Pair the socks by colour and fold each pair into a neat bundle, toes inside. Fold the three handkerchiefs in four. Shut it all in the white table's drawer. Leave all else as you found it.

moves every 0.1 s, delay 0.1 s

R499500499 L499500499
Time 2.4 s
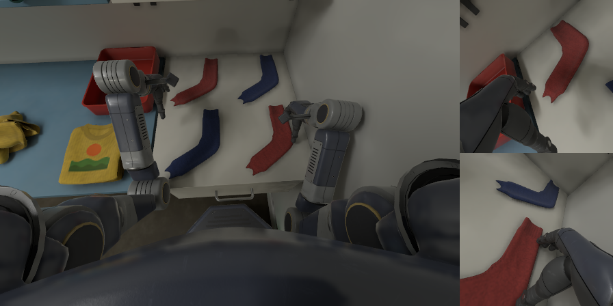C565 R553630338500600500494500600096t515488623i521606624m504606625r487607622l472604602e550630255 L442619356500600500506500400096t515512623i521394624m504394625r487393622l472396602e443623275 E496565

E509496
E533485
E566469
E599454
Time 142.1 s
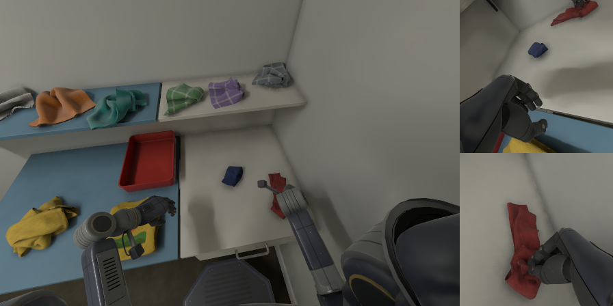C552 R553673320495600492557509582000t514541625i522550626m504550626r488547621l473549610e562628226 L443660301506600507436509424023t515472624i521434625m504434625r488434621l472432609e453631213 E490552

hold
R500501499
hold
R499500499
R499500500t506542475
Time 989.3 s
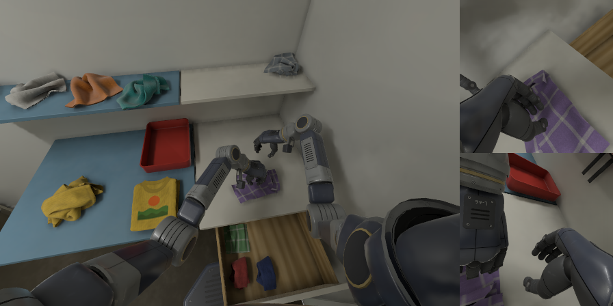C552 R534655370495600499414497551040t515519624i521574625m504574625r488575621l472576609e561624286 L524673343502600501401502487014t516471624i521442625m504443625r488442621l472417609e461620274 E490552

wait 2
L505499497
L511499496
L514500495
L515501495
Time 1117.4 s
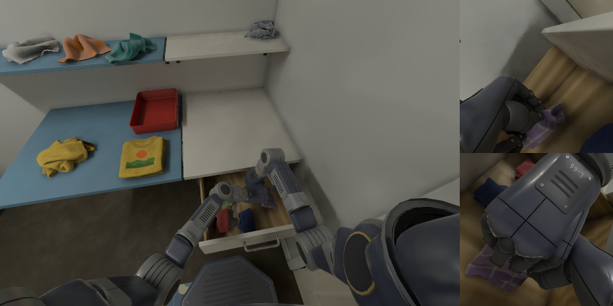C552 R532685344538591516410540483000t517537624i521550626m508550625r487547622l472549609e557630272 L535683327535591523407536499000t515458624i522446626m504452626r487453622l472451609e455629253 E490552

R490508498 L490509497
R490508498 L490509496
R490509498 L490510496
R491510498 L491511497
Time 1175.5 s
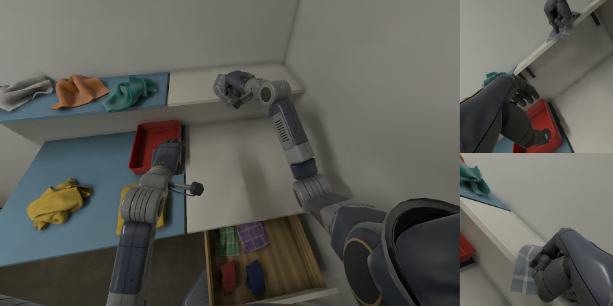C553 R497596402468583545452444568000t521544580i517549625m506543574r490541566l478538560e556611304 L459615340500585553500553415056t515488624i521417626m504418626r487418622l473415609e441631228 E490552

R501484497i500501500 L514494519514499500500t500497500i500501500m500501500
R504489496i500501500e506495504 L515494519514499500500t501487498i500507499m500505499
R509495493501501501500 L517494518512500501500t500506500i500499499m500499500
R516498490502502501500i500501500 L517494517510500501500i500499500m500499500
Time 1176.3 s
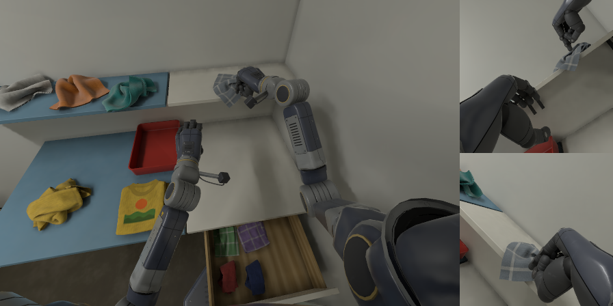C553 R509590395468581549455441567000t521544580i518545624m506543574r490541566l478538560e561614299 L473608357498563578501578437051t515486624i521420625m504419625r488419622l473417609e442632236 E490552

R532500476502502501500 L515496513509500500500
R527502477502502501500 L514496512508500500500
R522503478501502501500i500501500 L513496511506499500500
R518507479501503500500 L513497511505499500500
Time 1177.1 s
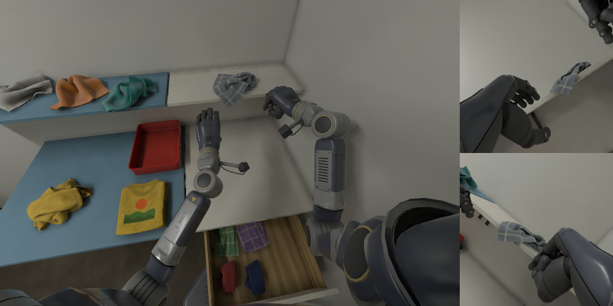C553 R531595377470577556462437568000t521544580i518545623m506543574r490541566l478538560e561627276 L486605369497546589501589454052t515486624i521420625m504419625r488419622l473417609e447631248 E490552

R511531480501503500500 L511499510503498500500
R509532480501503500500 L510499509503499500500
R507533481501503501500 L510499509503499500500
R505531482500503500500 L509499510503499500500
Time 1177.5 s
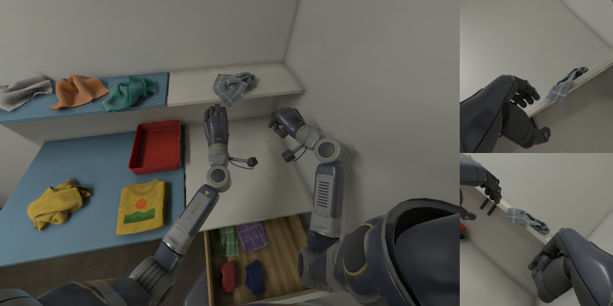C553 R536607369472576558466435568000t521544580i518545623m506543574r490541566l478538560e552631259 L491604374495542590502591458052t515486624i521420625m504419625r488419622l473417609e449629255 E490552

R503530484500503500500 L508499510502499500500
R502530485500503500500 L506499510501498500500
R501530485 L506499510501498500500
R501530486500502500500 L506499509
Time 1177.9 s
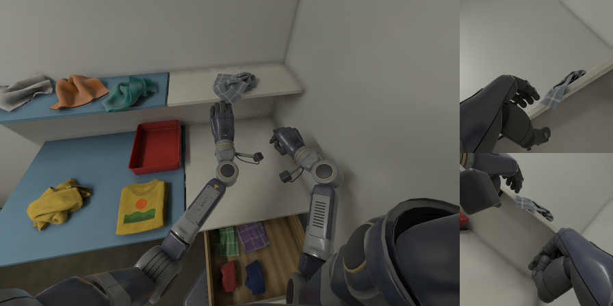C553 R539621362474576560470435569000t521544580i518545623m506543574r490541566l478538560e542631245 L495604379493539592503592461052t515486624i521420625m504419625r488419622l473417609e452627261 E490552

R501528488500502500500 L505499509501499500500
R501525490 L504499508
R501520492500501500500 L502500505
R500514494 L501499503
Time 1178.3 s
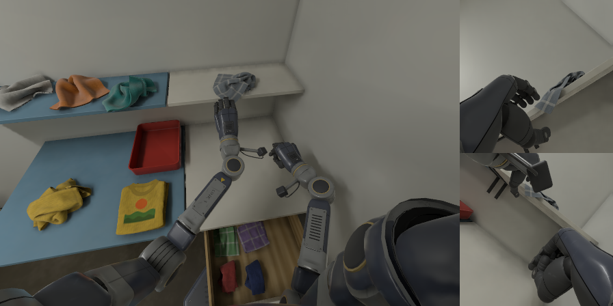C553 R540635357476576561471435570000t521544580i518545623m506543574r490541566l478538560e536629237 L498603384491538592504593462052t515486624i521420625m504419625r488419622l473417609e455625266 E490552

L500499501500499500500
L499499499
hold
hold
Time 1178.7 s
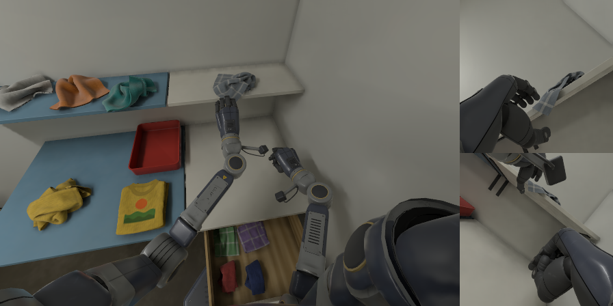C553 R540639355476576561472435570000t521544580i518545623m506543574r490541566l478538560e534629235 L499603385490538592504593462052t515486624i521420625m504419625r488419622l473417609e456624267 E490552

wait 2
R499500500 L499499498
hold
L499499498
hold
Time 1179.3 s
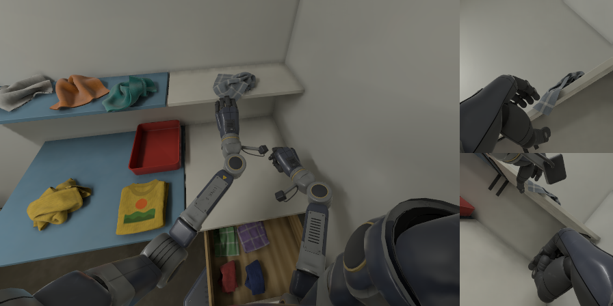C553 R540639356476576561472435570000t521544580i518545623m506543574r490541566l478538560e534629235 L499603385490538592504593462052t515486624i521420625m504419625r488419622l473417609e456624267 E490552

R499500498 L499499498
hold
L499499501
L499499505
L499499509
L498499511
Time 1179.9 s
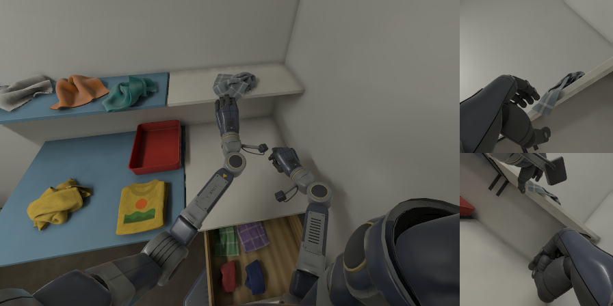C553 R540639356476576561472435570000t521544580i518545623m506543574r490541566l478538560e534629235 L499603387490538592504593462052t515486624i521420625m504419625r488419622l473417609e456624268 E490552

L498498512
L498498512
L498497512
L497495512
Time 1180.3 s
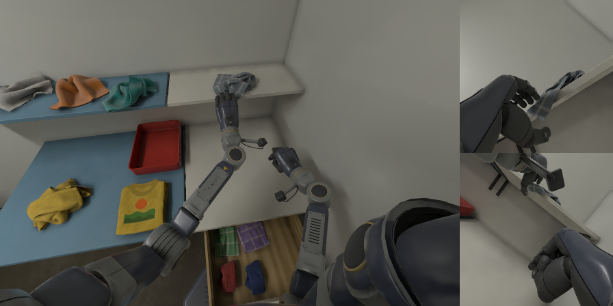C553 R540639355476576561472435570000t521544580i518545623m506543574r490541566l478538560e534629235 L499602393490538592504593462052t515486624i521420625m504419625r488419622l473417609e457621272 E490552

L498492509
L498490505
L499488501
L499487499
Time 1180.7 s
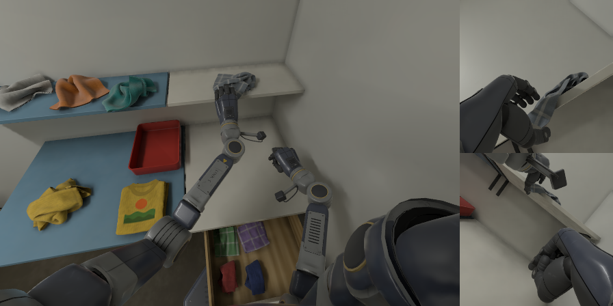C553 R540639355476576561472435570000t521544580i518545623m506543574r490541566l478538560e534629235 L498599397490538592504593462052t515486624i521420625m504419625r488419622l473417609e458619276 E490552

L499488498
L499490498
L499494498
hold
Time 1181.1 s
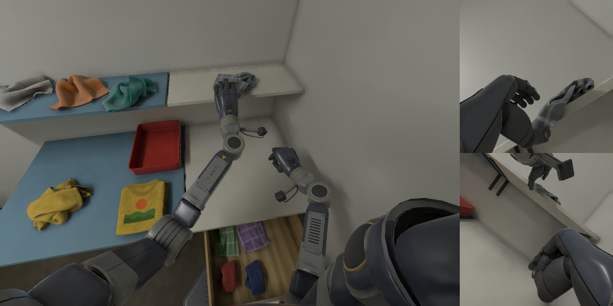C553 R540639355476576561472435570000t521544580i518545623m506543574r490541566l478538560e534629235 L498594397490538592504593462052t515486624i521420625m504419625r488419622l473417609e459618277 E490552

hold
hold
L499502498t500508500i500493500m500493500r500493500l499493500
L499505497t500514500i500487500m500487500r500487500l500490498
L498508497
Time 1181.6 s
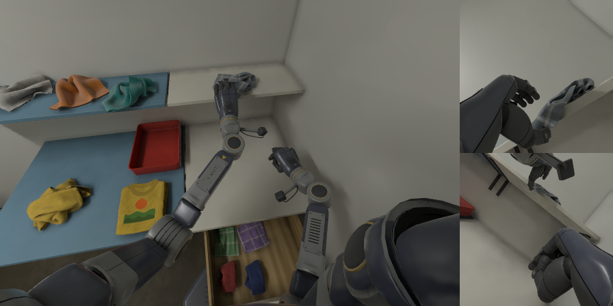C553 R540639355476576561472435570000t521544580i518545623m506543574r490541566l478538560e534629235 L498595397490538592504593462054t515488624i521418625m504418625r487418622l473415610e459618277 E490552

L498509498t500507500l500495498
L499510500
L499510501
L498506503
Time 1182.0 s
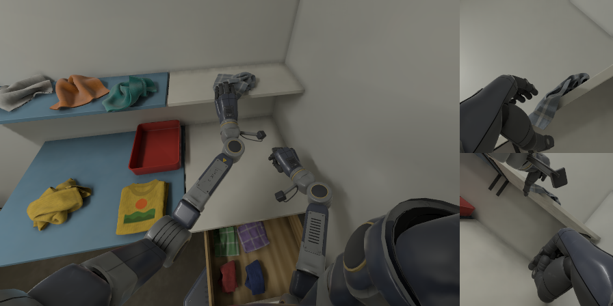C553 R540639355476576561472435570000t521544580i518545623m506543574r490541566l478538560e534629235 L498599397490538592504593462078t515500624i521407625m504407625r487407622l473407608e458619276 E490552

L497502506
L497500508
L497500508
L497500507
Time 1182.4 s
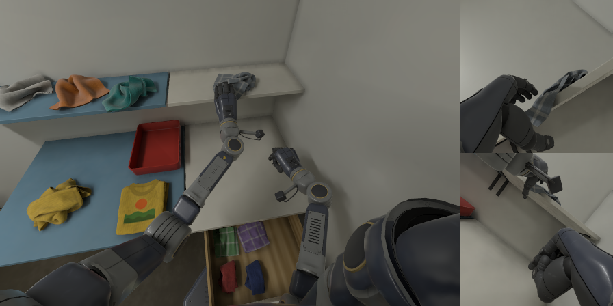C553 R540639355476576561472435570000t521544580i518545623m506543574r490541566l478538560e534629235 L497601401490538592504593462078t515500624i521407625m504407625r487406622l473406607e458617278 E490552

L498499506
L498499503
hold
L499499498
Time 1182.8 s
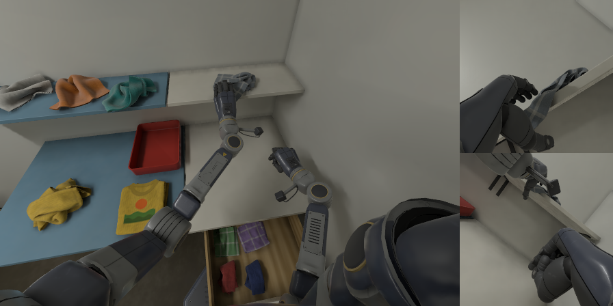C553 R540639355476576561472435570000t521544580i518545623m506543574r490541566l478538560e534629235 L497601404490538592504593462078t515500624i521407625m504407625r487406622l473406607e458615281 E490552

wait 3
L499497497t500490500i500508500m500509500r500508500l500509502
L500495497t500486500i500512500m500512500r500511500l500512502
L500494496t500487500i500512500m500512500r500511500l500513501e506498501
L500493495t500489500i500511500m500511500r500511500
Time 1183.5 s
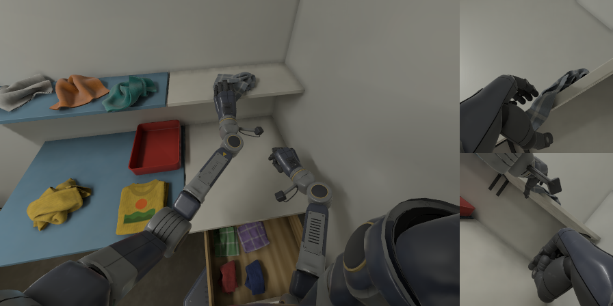C553 R540639355476576561472435570000t521544580i518545623m506543574r490541566l478538560e534629235 L497600403490538592504593462064t515492624i521414625m504414625r488413622l473414610e458615281 E490552

L501494493t500491500i500504500m500502500r500506500l499501499
L500495493t500500501i500502500m500502500r500502500l499500500
L500495492t500497500i500504500m500502500r500506500l500505500
L500495491t501482496i500513498m500508499r500507500l500506500
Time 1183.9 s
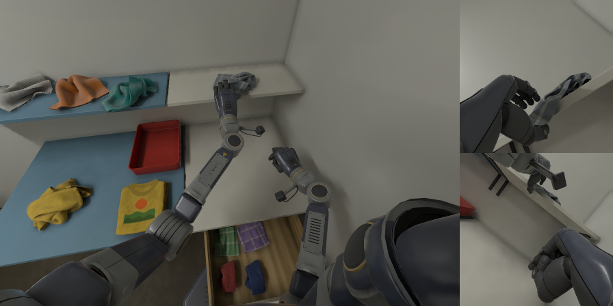C553 R540639355476576561472435570000t521544580i518545623m506543574r490541566l478538560e534629235 L498598401490538592504593462045t515481624i521422625m504421625r488422622l472421609e459616279 E490552

L500495490t500496499i500502500m500501500r500504500l500503500
L500494491t500502500m500501500r500498500l500497500
L499493493t500507501m500498501
L499494494t500505501
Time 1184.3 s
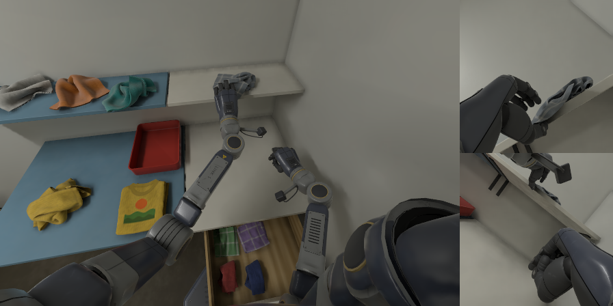C553 R540639355476576561472435570000t521544580i518545623m506543574r490541566l478538560e534629235 L498596398490538592504593462033t515475623i521429625m504426625r488428622l473425609e459618277 E490552

L500494495
L500496496
L499497497
hold
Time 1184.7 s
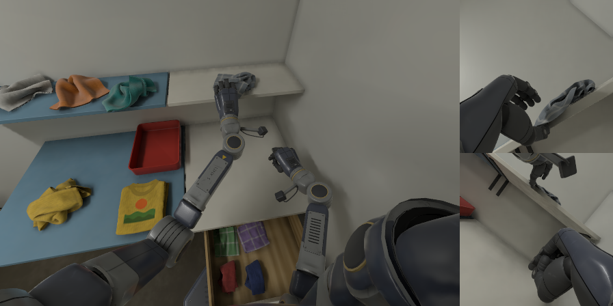C553 R540639355476576561472435570000t521544580i518545623m506543574r490541566l478538560e534629235 L498594397490538592504593462042t515482625i521425625m504424626r487425622l473422609e460618276 E490552

hold
hold
Lt500494500i500505500m500506500r500506500l500504500
L499500498
Lt500494500i500505500m500506500r500506500l500504500
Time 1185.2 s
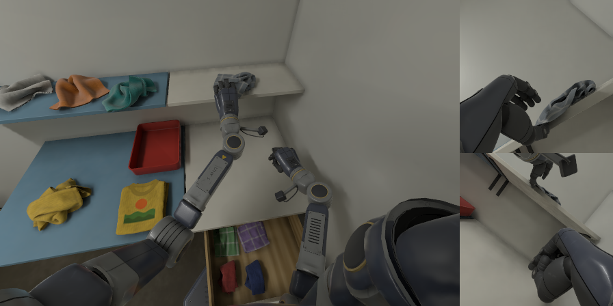C553 R540639355476576561472435570000t521544580i518545623m506543574r490541566l478538560e534629235 L498593397490538592504593462037t515479625i521428626m504427626r487427622l473424609e460618276 E490552

Lt500495500i500505500m500506500r500506500l500504500
Lt500495500i500505500m500506500r500506500l500504500
Lt500495500i500506500m500506500r500506500l500504500
Lt500495500i500506500m500506500r500506500l500505500
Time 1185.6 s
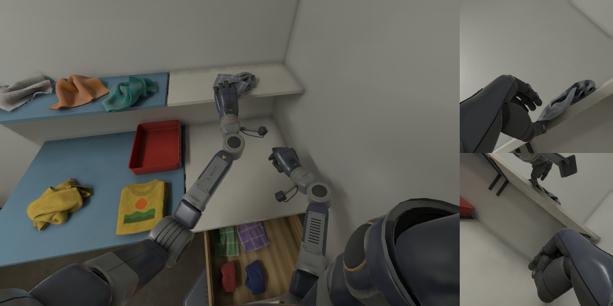C553 R540639355476576561472435570000t521544580i518545623m506543574r490541566l478538560e534629235 L498593396490538592504593462024t515473625i521434626m504435626r487435622l473429609e459618276 E490552

Lt500495500i500506500m500506500r500506500l500505500
Lt500495500i500506500m500506500r500506500l500505500
Lt500495500i500506500m500506500r500506500l500505500
Lt500495500i500506500m500506500r500506500l500505500
